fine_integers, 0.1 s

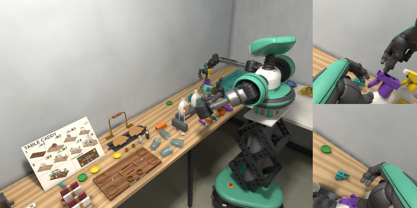R 567 -73 256, 0 0 -100, 100 -6 0, 33, tips 15 22 125, 24 70 125, 6 71 125, -10 41 66, -22 39 60. L 497 -33 208, 55 -72 -42, -83 -54 -15, 30, tips 15 -24 124, 24 -70 126, 7 -69 125, -10 -40 66, -22 -39 60. Base. Camera -483 1370 1100, 65 -55 -52, -68 -73 -7
56707,-7292,25556,22842,21536,17,3311,1480,2238,12452,2355,7030,12517,577,7069,12513,-1001,4056,6584,-2162,3868,5970,49677,-3291,20793,20147,-12258,14027,3034,1535,-2411,12436,2412,-6955,12584,661,-6935,12540,-1012,-4043,6579,-2162,-3879,5960,0,0,0

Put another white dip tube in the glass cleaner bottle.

56656,-7259,25582,22797,21586,15,4031,1480,1788,12452,2355,7580,12517,677,7619,12513,-1009,4093,6574,-2136,3865,5978,49455,-1958,21599,19844,-13067,13331,3728,1535,-1861,12436,2412,-7505,12584,661,-7485,12540,-1016,-4051,6587,-2138,-3874,5962,7,17,3
